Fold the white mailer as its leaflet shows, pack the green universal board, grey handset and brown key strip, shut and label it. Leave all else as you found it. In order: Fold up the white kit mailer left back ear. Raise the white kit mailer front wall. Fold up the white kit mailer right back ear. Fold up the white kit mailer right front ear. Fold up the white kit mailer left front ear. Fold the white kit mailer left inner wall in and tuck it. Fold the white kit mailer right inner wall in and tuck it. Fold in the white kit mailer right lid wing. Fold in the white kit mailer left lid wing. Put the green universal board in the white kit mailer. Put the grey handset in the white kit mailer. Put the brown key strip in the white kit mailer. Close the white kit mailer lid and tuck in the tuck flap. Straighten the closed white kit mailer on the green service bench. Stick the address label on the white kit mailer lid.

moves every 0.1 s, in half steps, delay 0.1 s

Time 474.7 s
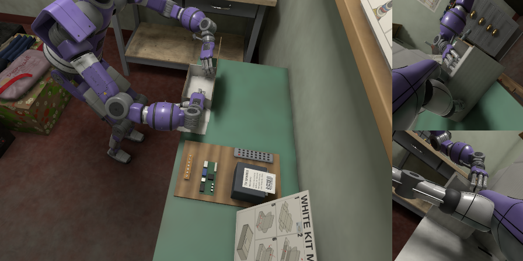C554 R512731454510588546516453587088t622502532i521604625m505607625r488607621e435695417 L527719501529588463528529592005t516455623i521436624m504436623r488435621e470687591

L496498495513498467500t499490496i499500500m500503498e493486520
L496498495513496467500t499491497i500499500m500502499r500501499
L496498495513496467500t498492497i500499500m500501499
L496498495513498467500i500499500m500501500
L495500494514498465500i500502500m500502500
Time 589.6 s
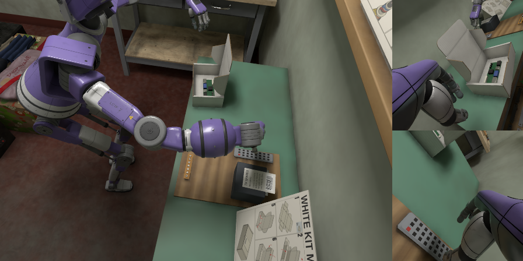C554 R567701382538592494517500599039t514510624i515584626m506544574r490540566e475658359 L512681537514598484434521572021t515471624i521436625m504435625r488435622e423663573

R499572502
R500564500
R500550500
R502534501
R500526500
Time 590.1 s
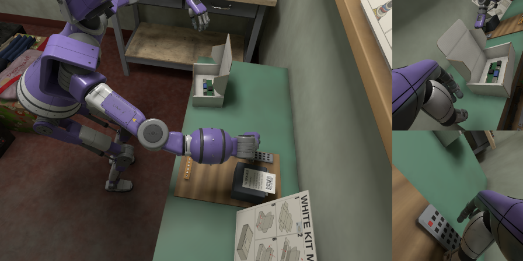C554 R567718382538592494517499599039t515509624i515584626m506544574r490540566e476665363 L512681537514598484434521572021t515471624i521436625m504435625r488435622e423663573

R500518500
hold
hold
hold
Rt501505500i500496500
hold
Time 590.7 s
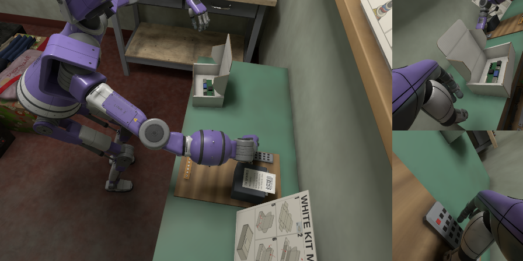C554 R567722382539592494517500599039t514509624i515584626m506544574r490540566e476666365 L512681537514598484434521572021t515471624i521436625m504435625r488435622e423663573

Rt501505500i500496500
Rt501504500i500495500
Rt500504500i500495500
Ri500495500
Rt501504500i500494500
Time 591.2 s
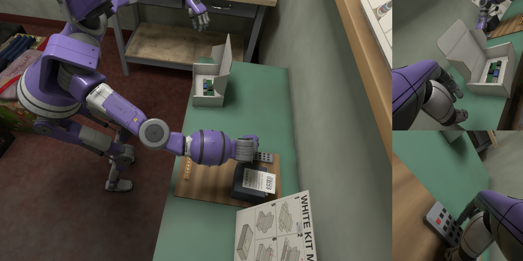C554 R567722382539592494517500599030t514515624i515576626m506544574r490540566e476666365 L512681537514598484434521572021t515471624i521436625m504435625r488435622e423663573

R500502500t501504500i500499500
Rt501504500
Rt500505500
hold
Rt501505500
Rt501505500
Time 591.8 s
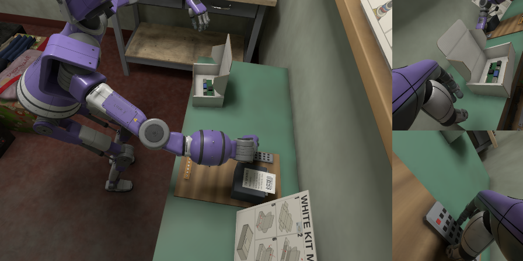C554 R567722382539592494517500599024t514520625i515576626m506544574r490540566e476666365 L512681537514598484434521572021t515471624i521436625m504435625r488435622e423663573

Rt501505500
Rt501504499i500494499
Rt502513497i502484497m500500498r500500498
Rt503522494i503475494m500500497r500500497
Rt503525493i503472492m500500497
R498498499m500500497r500500497
R501494498m500500497r500500497e500490493
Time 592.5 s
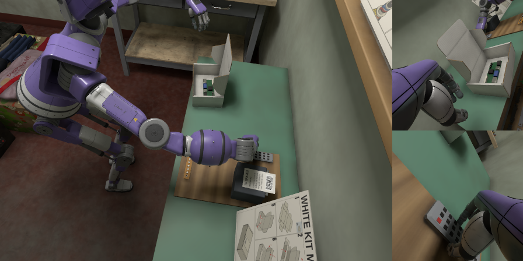C554 R567722382539592494517500599020t514524624i514574625m506544571r490540563e476666365 L512681537514598484434521572021t515471624i521436625m504435625r488435622e423663573

R502488501t502521494i504477494m500500497e500488493
R502482501t501514497i503485497m500500497r500500497
R499468502t500511498i502488498m500500497
R498448499m500500497r500501497
R500424500m500500497
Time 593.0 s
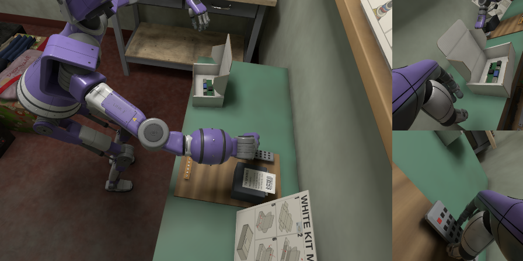C554 R567717382539592494517500599021t514522624i515574625m506544566r490540559e476664363 L512681537514598484434521572021t515471624i521436625m504435625r488435622e423663573

R500410500r500501498
R490414510500508500500
R474428528500520500500i502488498m500501499r500501499
R459456544499530502500
R450482552500536500500t501514497i502485497r500501499e458490450
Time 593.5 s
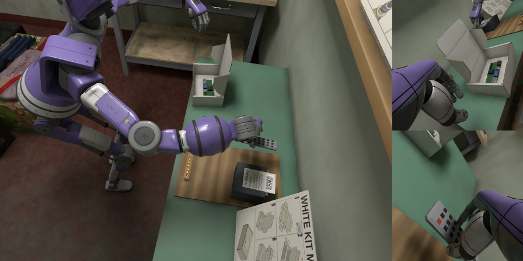C554 R564697385538592490526500597022t514522624i515574625m506544563r490542556e472658355 L512681537514598484434521572021t515471624i521436625m504435625r488435622e423663573

R445496559502538501500t502517496i502483496e461490458
R445500559503538500500t502520495i502480495e473492472
R447500560502538501500t502522494i502478495e484498485
R448500558502538501500t503525493i503476494e495502496
R446500557502538501500t502526492i503475493e503502502
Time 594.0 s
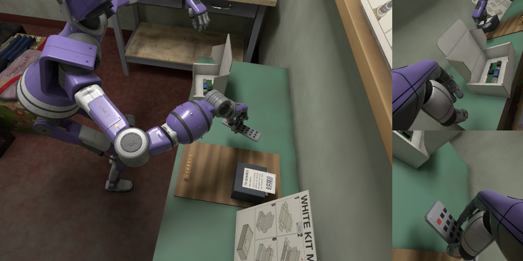C554 R550696400532592477557501582021t514523624i515574625m506545563r490543556e464656346 L512681537514598484434521572021t515471624i521436625m504435625r488435622e423663573

R448498556502538501500
R448498558502540501500
R449498557500540500500
R448500558500540500500
R449498557500540500500
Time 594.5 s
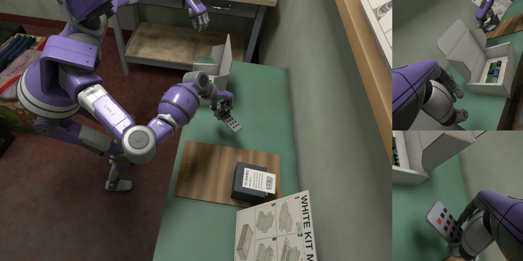C554 R536696414523592468581500558021t514523624i515574625m506545563r490543556e467658349 L512681537514598484434521572021t515471624i521436625m504435625r488435622e423663573

R448500556500540500500
R448500556500540500500
R448500556499540502500
R449500557499538502500e544508581
R450500562499538502500e546488588
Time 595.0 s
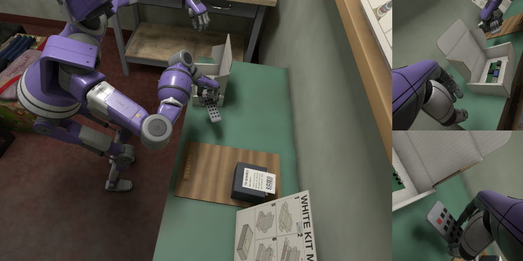C554 R523695428511592463596499526021t514523624i515574625m506545563r490543556e477663364 L512681537514598484434521572021t515471624i521436625m504435625r488435622e423663573

R452500574500536503500e549462597
R459500587499530502500e549438607
R473502598499520502500e540432613
R486502608e528436619
R493502612e515452619
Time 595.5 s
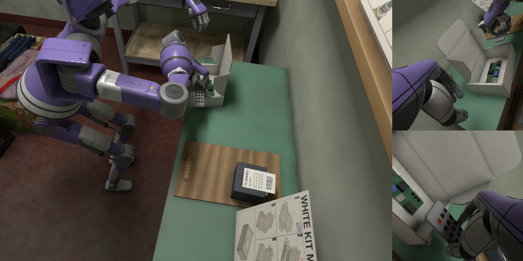C554 R512696449500592461600500501021t514523624i515574625m506545563r490543556e489653389 L512681537514598484434521572021t515471624i521436625m504435625r488435622e423663573

R503504608e503478608
R516508598e495498599
R534516578501500498500e491504578
R551522559
R557522544
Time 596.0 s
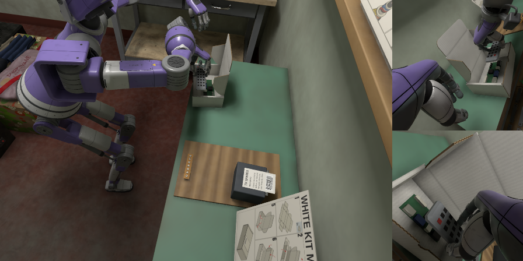C554 R517698474500592460600500500021t514523624i515574625m506545563r490543556e490647416 L512681537514598484434521572021t515471624i521436625m504435625r488435622e423663573

R551520532
R534514521
R517506508
Rt503522494i503478494
Rt502514497i502485497m500501499r500501500
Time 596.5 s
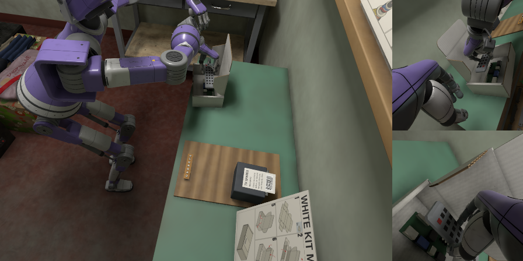C554 R526702480500592461600500500021t514523624i515574625m506545563r490543556e488649425 L512681537514598484434521572021t515471624i521436625m504435625r488435622e423663573

Rt501511498i501488498
R500514500i501488498
R503534500
R504554501
R504562501
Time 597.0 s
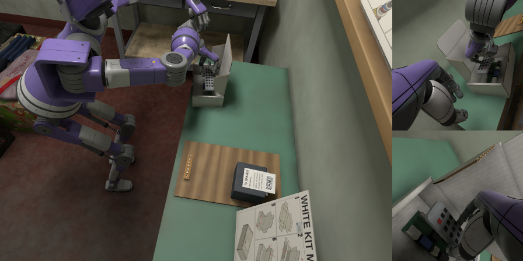C554 R526706480500592461600500501022t514522624i515574625m506546562r490544556e488651424 L512681537514598484434521572021t515471624i521436625m504435625r488435622e423663573

R503558500e492544504
R503542500e493536502
R501530498e494526501
R500524500e494518501
R500520500e495518504
